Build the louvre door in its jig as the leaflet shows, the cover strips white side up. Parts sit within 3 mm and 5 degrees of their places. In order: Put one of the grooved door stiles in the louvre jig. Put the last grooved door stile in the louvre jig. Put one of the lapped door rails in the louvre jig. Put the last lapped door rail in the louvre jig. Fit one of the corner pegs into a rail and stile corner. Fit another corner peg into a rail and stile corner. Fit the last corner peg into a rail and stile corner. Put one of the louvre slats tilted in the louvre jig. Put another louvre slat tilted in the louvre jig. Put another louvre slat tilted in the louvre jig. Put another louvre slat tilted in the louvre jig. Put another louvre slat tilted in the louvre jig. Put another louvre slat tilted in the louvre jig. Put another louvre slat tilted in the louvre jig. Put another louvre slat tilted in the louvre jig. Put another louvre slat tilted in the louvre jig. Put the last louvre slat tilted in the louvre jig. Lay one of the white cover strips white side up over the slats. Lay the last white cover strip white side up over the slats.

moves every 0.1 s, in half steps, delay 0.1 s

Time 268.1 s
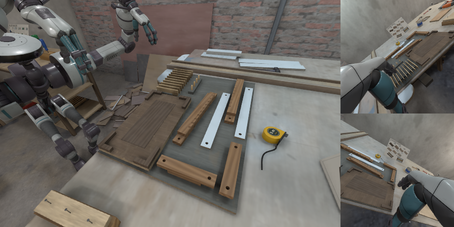C541 R415555379500600500579500439119t521486652i530630654m506630655e319549323 L455574503500600500421500562119t521514652i530370654m506370654e401601591

hold
B503502502
B512506507
B525512513
B537519520
B546524525
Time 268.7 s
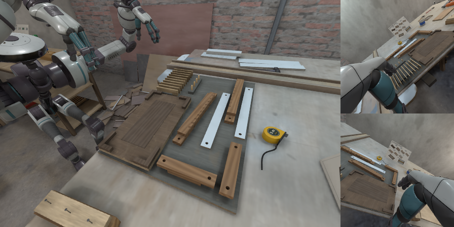C541 R428554382500600500581500441119t521486652i530630654m506630655e335549322 L463573508501600500419501559119t521514652i530370654m506370654e407601594

B551527528
B554529530
B555529531
B553528530
B547525526
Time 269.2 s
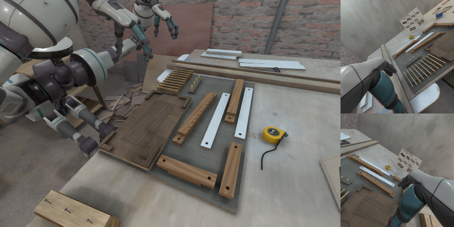C541 R471555396500600500587500451119t521486652i530630654m506630655e384549326 L492574525500600500413500550119t521514652i530370654m506370654e425601604

B539520522
B529515516
B518509510
hold
hold
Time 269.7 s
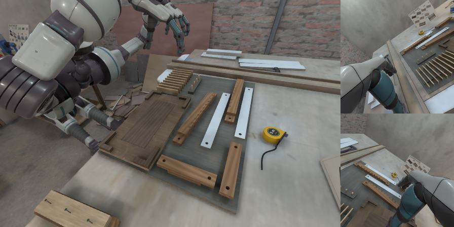C541 R491555405499600500590501455119t521486652i530630654m506630655e407549330 L505574534500600500411500545119t521514652i530370654m506370654e434601609

hold
hold
hold
hold
hold
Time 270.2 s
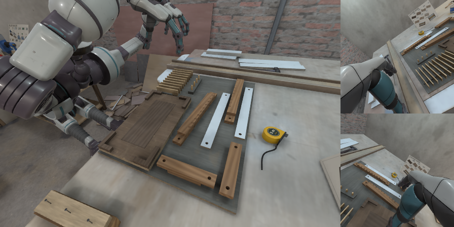C541 R490555404500600500590500455119t521486652i530630654m506630655e406549330 L504574534500600500411500545119t521514652i530370654m506370654e433601609

hold
R500500500 L500500500
hold
R503504499e499496497 Le489492505
Re496490495 L500502500e482484509
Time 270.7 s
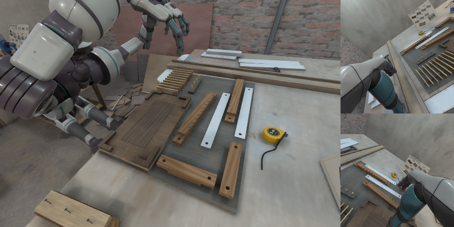C541 R490555404500600500590500455119t521486652i530630654m506630655e407549330 L504574534500600500411500545119t521514652i530370654m506370654e433601609

Re493486496 Le475478512
Re494488494 Le472476513
Re493484493 Le471472514
R501502498e490480493 Le466466515
Re492482494 L500502500e468468515
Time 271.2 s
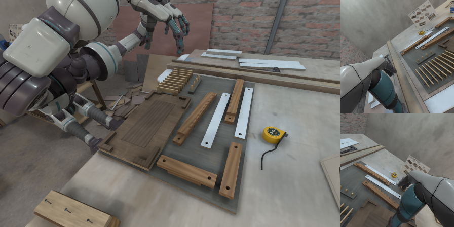C541 R490555404500600500589500455119t521486652i530630654m506630655e405544328 L504574534500600500411500545119t521514652i530370654m506370654e426593613

Re494482494 Le472470513
Re492476494 Le467464514
Re492476494 Le467460514
Re492476494 Le467460514
R500500500e489474495 L499500502e467458514
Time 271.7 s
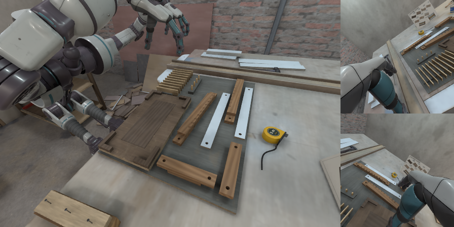C541 R490555404500600500590500455119t521486652i530630654m506630655e402538327 L504574533500600500411500545119t521514652i530370654m506370654e418584616

Re491478496 Le473464511
R500500500e495482497 L500500500e479470510
Re493476496 L500498500e477464509
Re492476497 Le477462509
Re494484498 Le483472508
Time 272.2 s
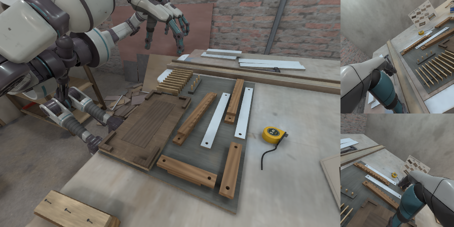C541 R490555404500600500590500455119t521486652i530630654m506630655e400532326 L504574534500600500411500545119t521514652i530370654m506370654e411574619

R500498500e497490498 L500500500e491484503
Re498492499 L500498500e493490500
hold
hold
hold
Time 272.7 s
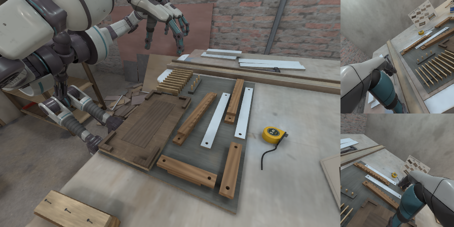C541 R490555404500600500590500455119t521486652i530630654m506630655e400530326 L504574534500600500411500545119t521514652i530370654m506370654e410571620

hold
hold
R484508477500496500500
R468516450500492500500
R455524424500490500500e432532436 L499498497
R447526414500490500500e419534431
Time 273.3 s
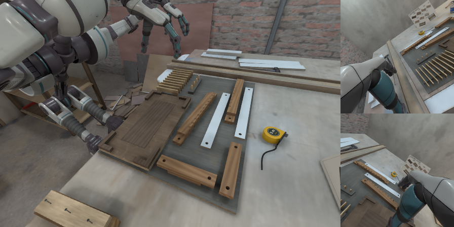C541 R484558395500600500592500460119t521486652i530630654m506630655e391535317 L504574534500600500411500545119t521514652i530370654m506370654e410571620

R444528412500488500500e410542430
R445530413502486501500e408548436
R446530411502488501500e402544442
R445530410500488500500e397542448
R443528409500488500500e396544454
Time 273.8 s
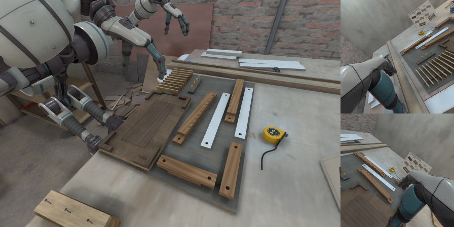C541 R469566371501600500596499471119t521486652i530630654m506630655e365546300 L504574534500600500411500545119t521514652i530370654m506370654e410571620

R445530410501488503500e399546461
R446530411501488503500e392540467
R446532411500486500500e390538474
R445530410500486500500
R444530412500488500500
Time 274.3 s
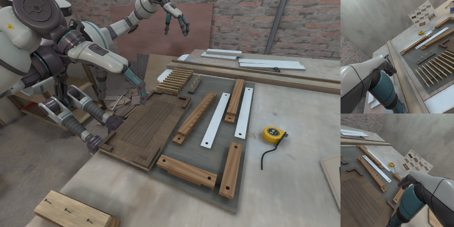C541 R453575344500600500599500485119t521486652i530630654m506630655e336558292 L504574534500600500411500545119t521514652i530370654m506370654e410571620

R445530410500488500500
R445530410502488501500
R445530410502488501500e403520505
R445528410499488502500e408514508
R445528410499488502500e413514511
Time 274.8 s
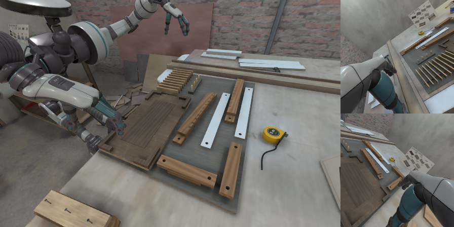C541 R439583322500600500600500495119t521486652i530630654m506630655e309565292 L504574534500600500411500545119t521514652i530370654m506370654e410571620

R445530413500488500500
R447530414500488500500
R451528419500488500500
R460522434500492500500
R472516452500494500500
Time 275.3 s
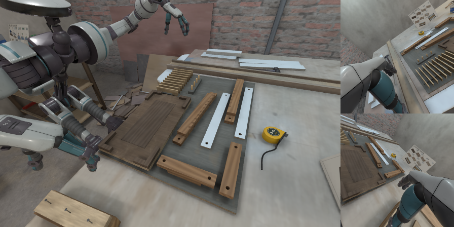C541 R426590301501600500600499506119t521486652i530630654m506630655e291569296 L504574533500600500411500545119t521514652i530370654m506370654e410571620

R487508477
R496502492
R500500500499500502500
hold
hold
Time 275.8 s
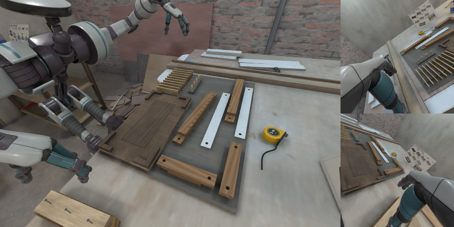C541 R424591297500600500600500508119t521486652i530630654m506630655e290569296 L504574534500600500411500545119t521514652i530370654m506370654e410571620

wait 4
L501500503
hold
L501500503497498501500
L501502503e499512502
L502502504
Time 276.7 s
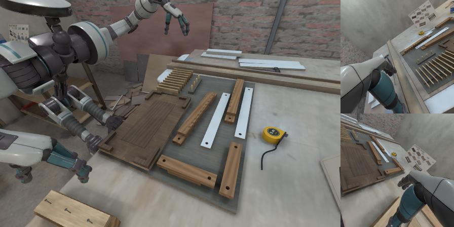C541 R424591297500600500600500508119t521486652i530630654m506630655e290569296 L504574534500600499410501544119t521514652i530370654m506370654e409572620

L502502504
L502502504497500501500
L501502503e500508500
L502502504497498501500e503512499
L502502504e503512499
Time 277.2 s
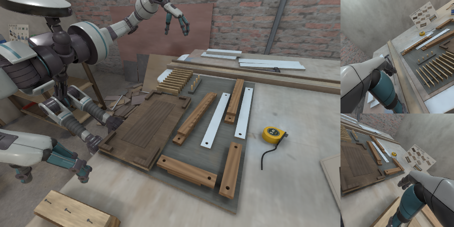C541 R424591297500600500600500508119t521486652i530630654m506630655e290569296 L504574535500600497410501544119t521514652i530370654m506370654e409574620

L502502504497500501500e499510502
L502502504497500501500e502508501
L504502505497498501500e499508502
Re500500500 L504504505497498501500e500514500
L502504504497498501500e501516498
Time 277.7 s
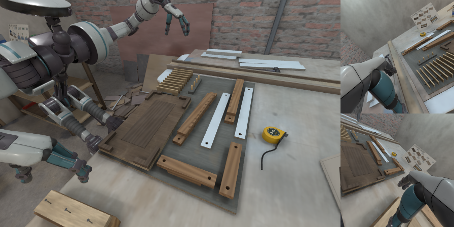C541 R424591297500600500600500508119t521486652i530630654m506630655e290569296 L505575536499600495410502543119t521514652i530370654m506370654e409577620

L502504504494500501500e498514499
L504506505e497514501
L505504503497500501500e500516500
L503504502496498502500e504516498
L503504502494498501500e501518498
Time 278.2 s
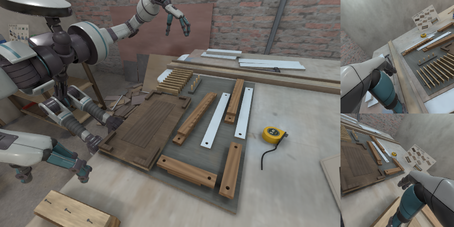C541 R424591297500600500600500508119t521486652i530630654m506630655e290569296 L506576537498600491409503542119t521514652i530370654m506370654e410581619

L505506503494500501500e501520498
L506506502494500501500e505518496
L507506500e504518498
L504508501496500502500e505516496
L506506499494500501500e505518496
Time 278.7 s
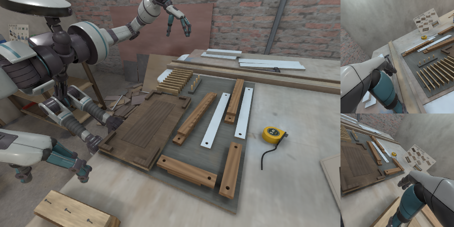C541 R424591297500600500600500508119t521486652i530630654m506630655e290569296 L507578537498599487409504542119t521514652i530370654m506370654e411586618

L507506497494500501500e505520496
L507508497494500501500e505520496
L508506496494500501500e509520494
L508506496494500501500e509522494
L507504493494502501500e509522494
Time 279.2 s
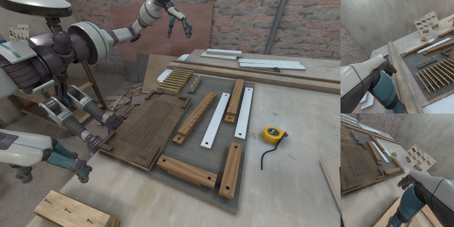C541 R424591297500600500600500508119t521486652i530630654m506630655e290569296 L509579536497598481409505542119t521514652i530370654m506370654e413591617

L507508493494502501500e510520492
L508506491494502501500e513518492
L509506489494502501500e513520492
L511506488494502501500e513520492
L509504487493502500500e515522488
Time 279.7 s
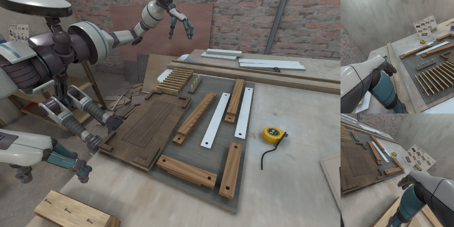C541 R424591297500600500600500508119t521486652i530630654m506630655e290569296 L511581534495597477410506543119t521514652i530370654m506370654e416596615

L510504485493502500500e519522486
L509504482494502501500e518520488
L511504481494504501500e522518486
L509504479494504501500e519520486
L510504478e522516486
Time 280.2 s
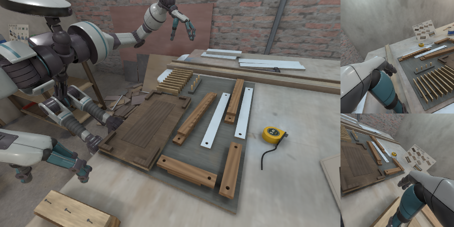C541 R424591297500600500600500508119t521486652i530630654m506630655e290569296 L514582529494596471411508545119t521514652i530370654m506370654e422601611

L509504475497502501500e522516486
L508506470497502501500e523516484
L506508466497502501500e524518482
L505508465e524518482
L502510461500498500500e525516481
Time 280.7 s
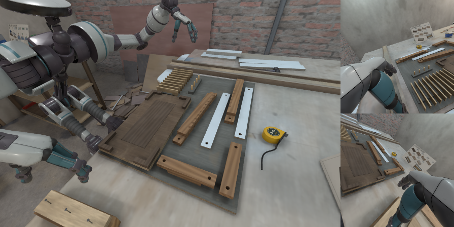C541 R424591297500600500600500508119t521486652i530630654m506630655e290569296 L516583521492595470412508547119t521514652i530370654m506370654e428605607

L501508455e526514479
L501508452503498499500e529514478
L501508452e530514477
L499508451502498497500e527514477
L497504450502498497500e530510477
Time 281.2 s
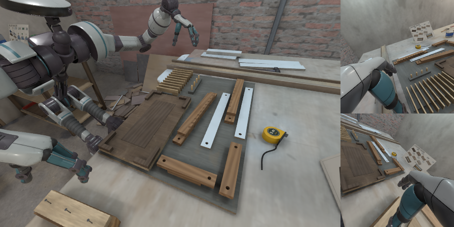C541 R424591297500600500600500508119t521486652i530630654m506630655e290569296 L516585509493595471411507545119t521514652i530370654m506370654e436608601

L496502449502498497500e531508475
L495500446502498497500e532506473
L494498448503498495500e532506473
L494496448503498495500e534502475
L492494447502498494500e532500473
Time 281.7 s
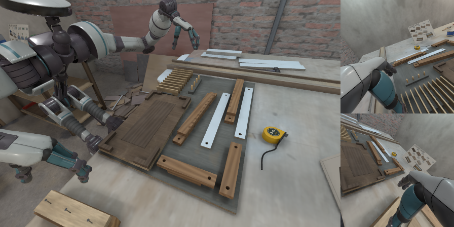C541 R424591297500600500600500508119t521486652i530630654m506630655e290569296 L515586496497597474410509543119t521514652i530370654m506370654e445609594

L492492447502498494500e532498473
L491492448502498494500e532496473
L494494448502500494500
L495494446499500494500
L498496446498500496500e530496470
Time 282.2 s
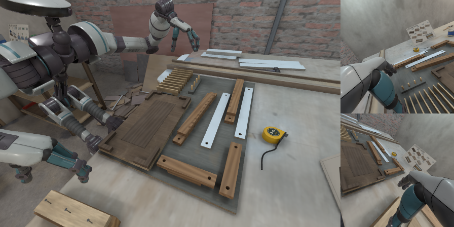C541 R424591297500600500600500508119t521486652i530630654m506630655e290569296 L514584481502597477410512542119t521514652i530370654m506370654e454608586

L499498444e533492469
L504502440498502499500e534494467
L507506435497504501500e536496461
L510508432497506505500e536494457
L512510428497506505500e537496452
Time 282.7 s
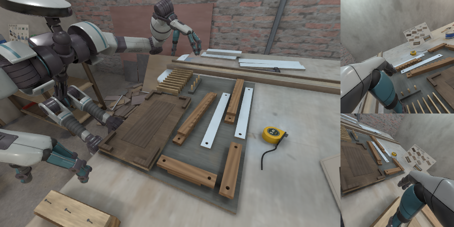C541 R424591297500600500600500508119t521486652i530630654m506630655e290569296 L515584465502597475411513544119t521514652i530370654m506370654e464606576

L513512427497506505500e536492454
L511514426498506506500e536488454
L510514425498506506500e535486451
L508512423499506504500e534484453
L507512425499506504500e532480452
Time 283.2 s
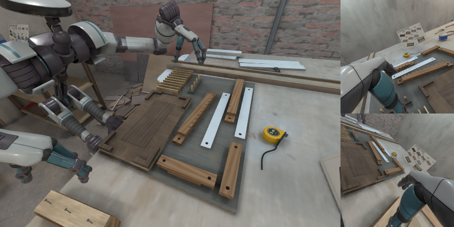C541 R424591297500600500600500508119t521486652i530630654m506630655e290569296 L517588445495597475413508549119t521514652i530370654m506370654e474602563

L505512428502506504500e531478453
L503512430502504504500e528476454
L502510432502504501500e527474453
L502508436503504499500e524472456
L501508441504504501500e523470458
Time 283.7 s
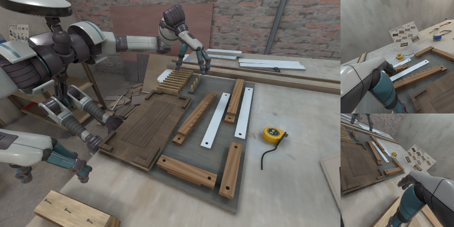C541 R424591297500600500600500508119t521486652i530630654m506630655e290569296 L519591426490597478415503553119t521514652i530370654m506370654e482595549

L500508442504504501500e521468461
L501508445504502498500e518468462
L500508450504502498500e516470465
L501506455506502499500e515468467
L503506456507502497500e514466468
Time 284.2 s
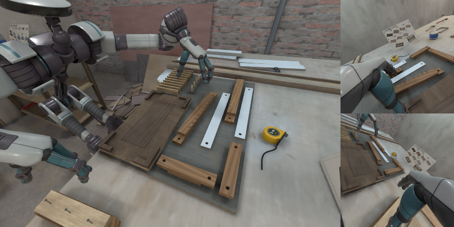C541 R424591297500600500600500508119t521486652i530630654m506630655e290569296 L519594411490598483417501555119t521514652i530370654m506370654e487587539

L503506459505502496500e512466467
L501506462505500496500e511468469
L502506468505500496500e509468472
L504504469505500496500e508468474
L504502472505500496500e507468471
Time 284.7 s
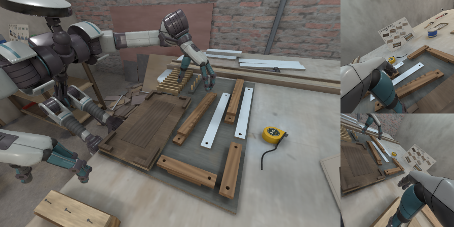C541 R424591297500600500600500508119t521486652i530630654m506630655e290569296 L520595401492599489417499556119t521514652i530370654m506370654e490577530

L505504474505500496500e506470473
L506502477505500496500e504470479
L503502481505500496500e503472481
L504502483505500496500e502476482
L506502484505498496500e502478482
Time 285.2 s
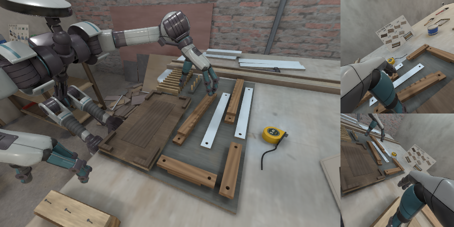C541 R424591297500600500600500508119t521486652i530630654m506630655e290569296 L521596395495600495417499556119t521514652i530370654m506370654e491570524

L504502486503498495500e502480482
L505502489503500495500e501478488
L507500490502500497500e501480488
L506498492502500497500e501484488
L503502492504500498500e501488488
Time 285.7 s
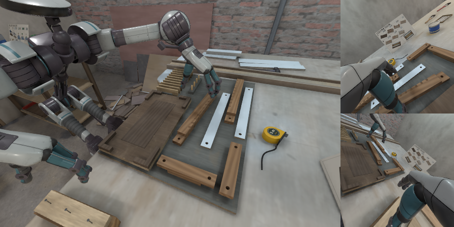C541 R424591298500600500600500508119t521486652i530630654m506630655e290569296 L523596392499600498417500555119t521514652i530370654m506370654e492565521

R500500500 L502500494e500490493
L503500495501498498500e499490497
hold
L501498498
hold
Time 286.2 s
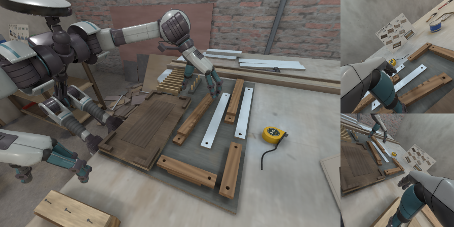C541 R424591298500600500600500508119t521486652i530630654m506630655e289569296 L524596391500600500416500555119t521514652i530370654m506370654e492562519

hold
hold
L521508512504500498500t500497501i500503501m500503500
L545516523507498497500t500494501i500506501m500507500
L565522532508494496500t500491501i500509501m500510500
L576524537509494494500t500490500i500510500m500510500e498500513
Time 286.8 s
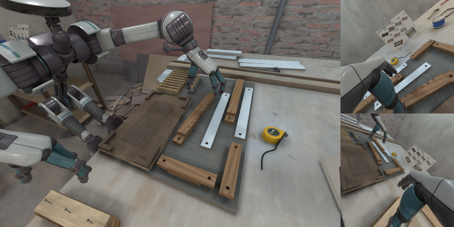C541 R424591297500600500600500508119t521486652i530630654m506630655e289569296 L532599395502600504415499553109t522507653i530378655m506377654e492564520

L580526542509494494500t500490500i500510500m500510500
L580526542509494494500t500490500i500510500m500510500
L581528540510494492500t500490500i500510500m500511500
L583526541510494492500t500489500i500510500m500511500e500500500
L583526541512494493500t500489500i500510500m500511500
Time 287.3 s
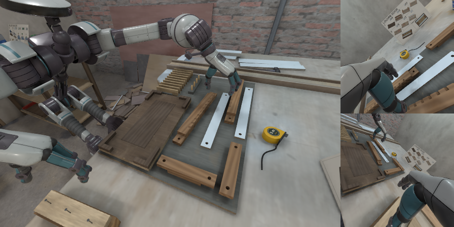C541 R424591298500600500600500508119t521486652i530630654m506630655e289569296 L555606407506599513412499548076t522491653i530394655m506394654e492565521

L580524542510494492500t500489500i500510500m500506500
L577528540510496492500i500505500
L572526536510496492500t500502500i500500499m500501500
L559520527507496493500t500501500i500501500m500504500
L540512519505496496500t500499500i500502500m500501500
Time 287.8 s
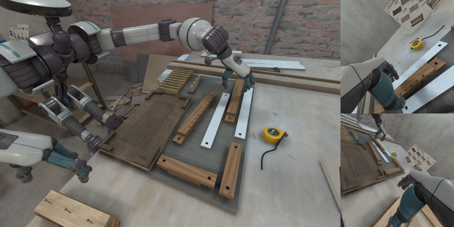C541 R424591298500600500600500508119t521486652i530630654m506630655e289569296 L575613418510597522410499544062t522483653i530402654m506401655e492567519

L519506511502498497500t501484498i500511499m500504499e500496500
Lt500499500i500501500m500501500
Lt499502500m500501500
L500498500t499506501
hold
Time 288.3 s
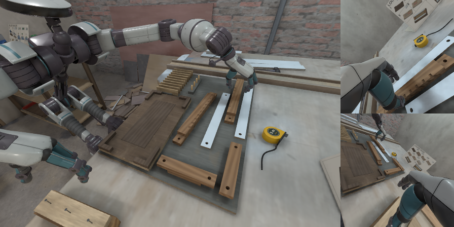C541 R424591298500600500600500508119t521486652i530630654m506630655e290569296 L577613419512597523410500543056t521480653i530404655m506403654e492566519

hold
hold
L501520506
L503538509
L503546509
L502542504
